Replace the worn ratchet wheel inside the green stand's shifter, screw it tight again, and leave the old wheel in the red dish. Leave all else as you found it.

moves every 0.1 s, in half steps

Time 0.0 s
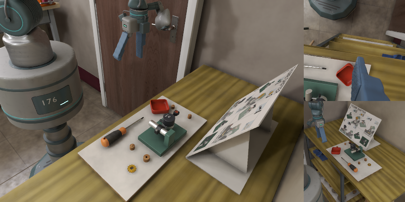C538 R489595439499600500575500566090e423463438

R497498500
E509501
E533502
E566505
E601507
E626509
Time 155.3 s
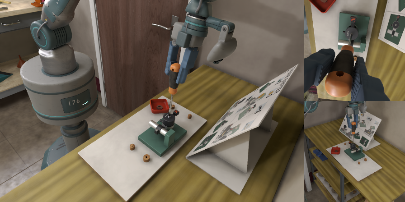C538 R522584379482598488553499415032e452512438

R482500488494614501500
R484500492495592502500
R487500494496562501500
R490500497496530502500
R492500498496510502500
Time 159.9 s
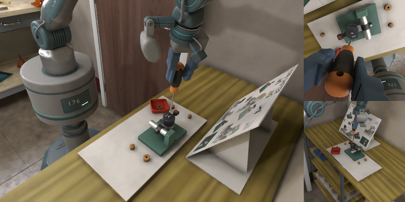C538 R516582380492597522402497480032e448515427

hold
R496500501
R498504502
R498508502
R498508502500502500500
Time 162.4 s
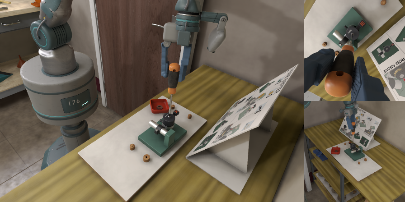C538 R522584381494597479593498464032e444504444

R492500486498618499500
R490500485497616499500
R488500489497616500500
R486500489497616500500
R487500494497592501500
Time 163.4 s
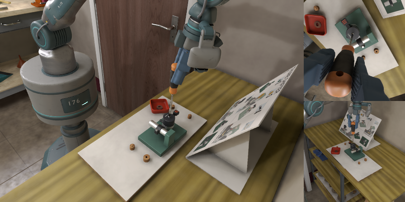C538 R520584378477597499496499400032e455518432

R496492498
R496486498496496500500
R498484498496484500500
R500488502498464500500
R504494506500430500500
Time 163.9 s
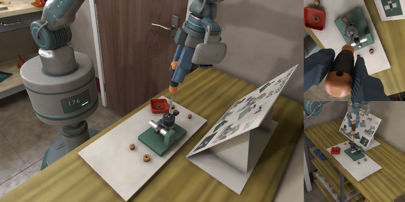C538 R520582378478597494514497401032e455517434

R505496509500402500500
R505496512500386500500
R503494512500384500500
R500496513500384500500
R498496513500384500500
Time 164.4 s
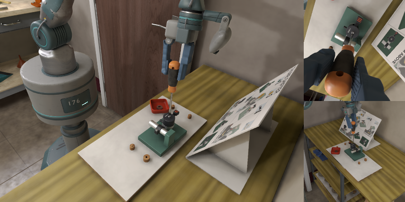C538 R522582381493597477592497461032e446506443

R496496514501384502500
R493496512501384502500
R491496511502382500500
R486496510502382500500
R486496508500386500500
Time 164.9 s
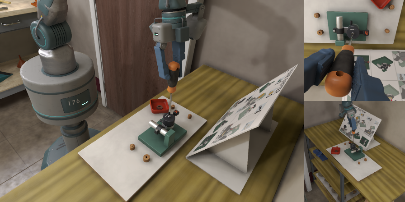C538 R520582384516597484579497561032e434498447

R487496506499388502500
R486496503500388503500
R484498501499388503500
R484498498500386500500
R485498495500384500500
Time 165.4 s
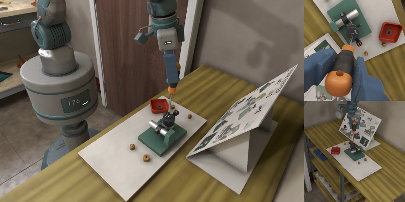C538 R517582384522597505489497599032e431498442

R486498494500384502500
R490498491500384502500
R492498489500382500500
R493498490500382500500
R495498488497384500500
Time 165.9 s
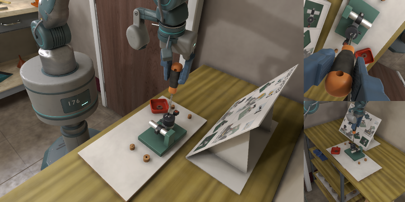C538 R515582381506597522408497539032e440507431

R499498489497386499500
R500498492500408500500
R500498496500440500500
R500496498500470500500
hold
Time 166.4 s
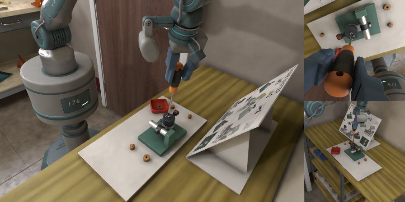C538 R516582379492597522402497480032e448515427

hold
R496498501
hold
hold
R501496504
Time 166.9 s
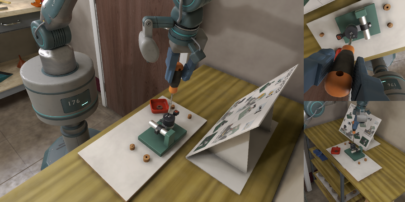C538 R516582379493597522402497480032e448515427

R505498507
R505498507
hold
hold
hold
R496500501
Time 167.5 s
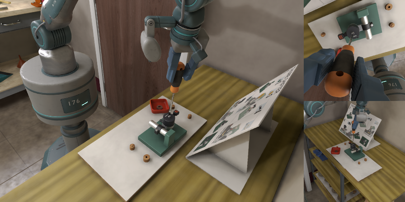C538 R517582380493597522402497480032e449515428

R496506501
R498508502
R498508500
R495504503500514500500
R495504503500536500500
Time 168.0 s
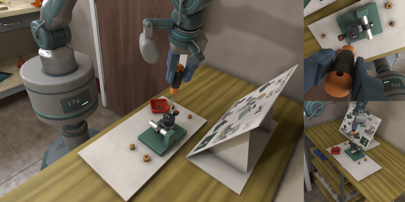C538 R516584381495597522401498487032e448515428

R495504507500570500500
R495502508500598500500
R497502510500614500500
R500502508501618502500
R502502508501616502500
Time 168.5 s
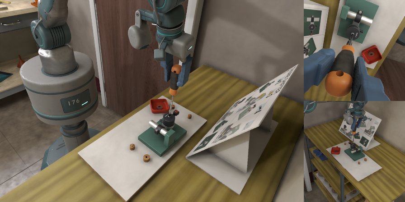C538 R516584383515597518430497571032e438505433

R504502507500616503500
R505502507499616502500
R506502505499616502500
R506502502499614502500
R506502500500612502500
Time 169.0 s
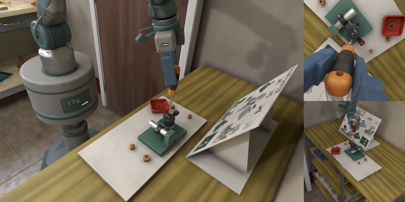C538 R519584384523597497527497596032e431498443

R506502497500612500500
R505502496500612500500
R506502494500612500500
R504502493500614503500
R504502491500616500500
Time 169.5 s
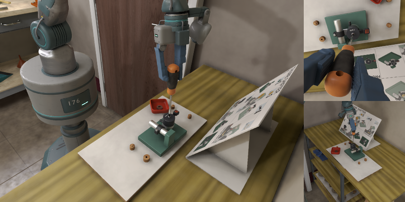C538 R521584383508597479596497526032e436499446

R500502489500618500500
R498502489500616500500
R495502488498616500500
R493502489498618501500
R490502489497618499500
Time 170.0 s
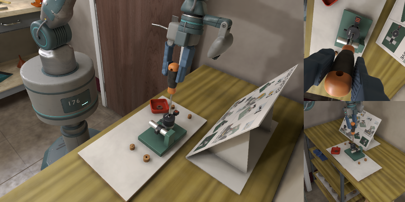C538 R521584380487597481577498436032e448508441

R488502492499616498500
R488502493498614499500
R489502495497592501500
R493502496498560501500
R494502499498530500500
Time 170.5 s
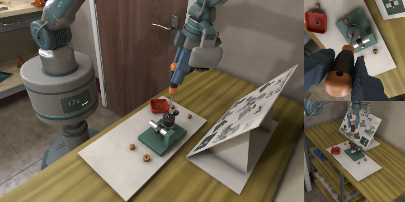C538 R520584379477597499498498400032e455517433

hold
R496502500498502500500
hold
hold
R496496498
R496488498498498500500
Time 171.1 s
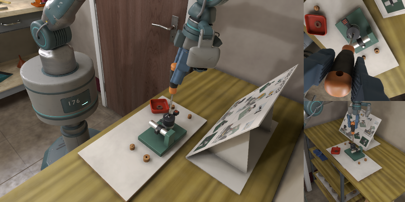C538 R519584379477597499496498400032e455518433

R498484500498486500500
R498486502498470500500
R500492506498438500500
R504496506500406500500
R505494507500386500500
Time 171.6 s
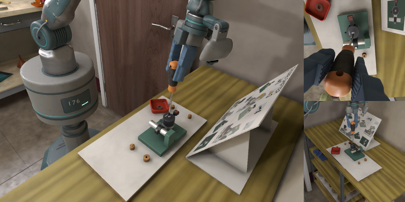C538 R520583379480597489538497407032e452513437

R503496508500384500500
R500496510500384500500
R500496511500384500500
R497496511500382500500
R493496511500384500500
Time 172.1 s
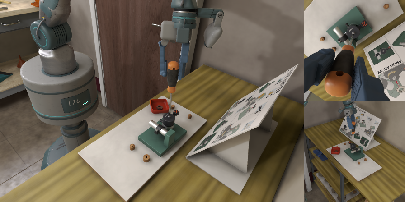C538 R521583382502597477600497499032e441502445

R491496509500384502500
R489496509502384502500
R489498507501384503500
R488496505500386500500
R487496502500386500500
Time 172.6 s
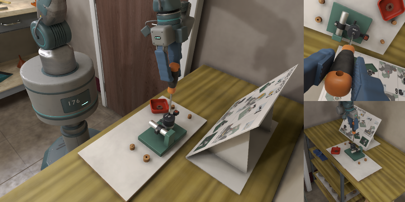C538 R519582384521597490552497586032e431497446

R486498501501386502500
R486498498499384503500
R487498497498382500500
R488496496500382500500
R491498494500382502500
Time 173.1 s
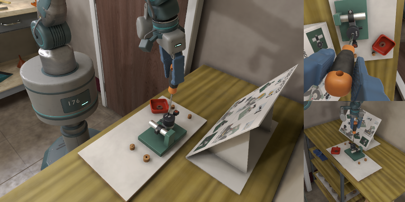C538 R516582383518597514451497587032e434501438

R493498490499382502500
R494498491500384500500
R495498491500384500500
R498498492500384500500
R500498494498406501500
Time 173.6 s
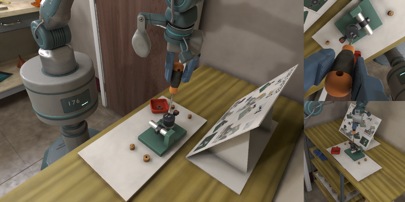C538 R516582380497597523400497501032e445512428

R500498496498436500500
R498496500500466498500
R498498502500488498500
hold
hold
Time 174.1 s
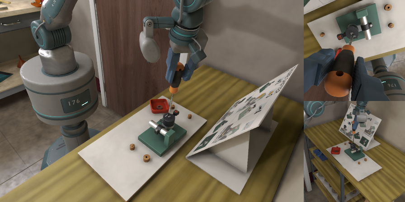C538 R516583380493597522402497480032e448515428

R502496502
R503494505
hold
R500496502
hold
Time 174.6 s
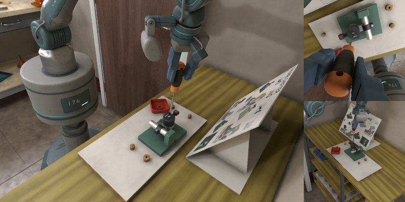C538 R517582380493597521402497480032e449515428

hold
R495504503
R495508505
R497510503
R498508502500502500500
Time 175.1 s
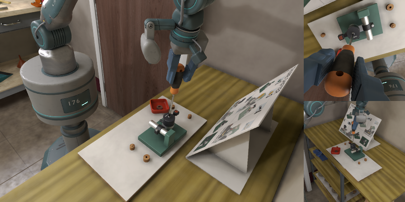C538 R517584381493597521402497480032e448515428

R498506502500516500500
R495506503500536500500
R495504505500568500500
R495504508500598500500
R496504508500614500500
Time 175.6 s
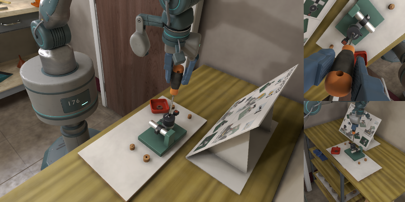C538 R516584382506597522407498536032e443510430

R500502508500618502500
R503502505501618502500
R504502505501618502500
R502502504500618500500
R503502504499616502500
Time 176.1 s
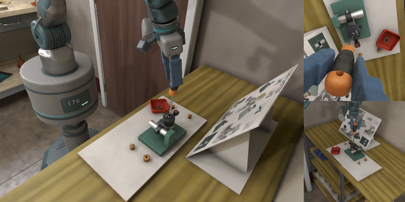C538 R518584384523597506486497599032e433500439

R506502501500614502500
R506502498500612502500
R506502497500612500500
R505502496498612501500
R504502495498612501500
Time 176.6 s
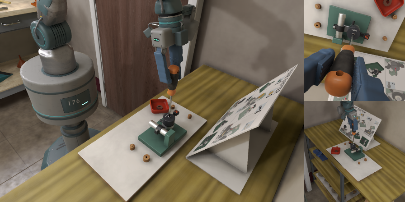C538 R520584383516597484577497563032e433498445

R501502493500614500500
R499502490500616500500
R497502490500618500500
R496502489500618500500
R494502490498616500500
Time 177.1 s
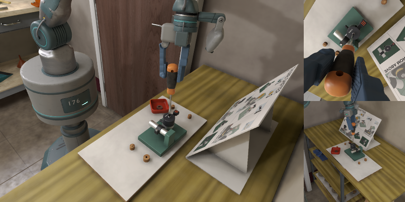C538 R521584381494598479593497464032e443504444

R494502491498616501500
R492502493498618501500
R489502493500618500500
R488502493498616499500
R488502496498592499500
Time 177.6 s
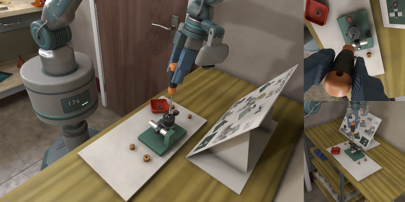C538 R519584379478597495516498401032e453515435

R492502498498560499500
R494502499498530500500
hold
R496502500498502500500
hold
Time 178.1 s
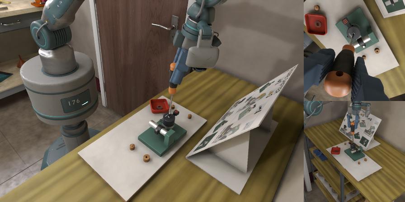C538 R519584379478597499496498400032e455517433

hold
R498496498
R498486498
R498484500498486500500
R498486502498468500500
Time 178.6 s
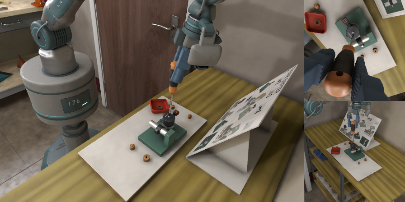C538 R519583379477597497502497400032e455517433

R500492504498438500500
R504496504500406500500
R503496507500388500500
R501496509500384500500
R500496510500384500500
